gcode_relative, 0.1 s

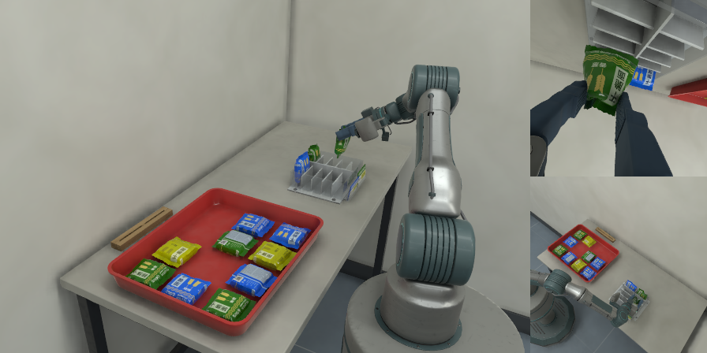R 486 -606 176, 82 18 -54, -18 98 7, 47. Base. Camera -73 763 770, 47 -75 -46, -84 -54 2

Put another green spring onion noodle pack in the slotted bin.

G91 G1 X1.2 Y0.6 Z-0.3 A0.0 B0.0 C0.0 S46.5
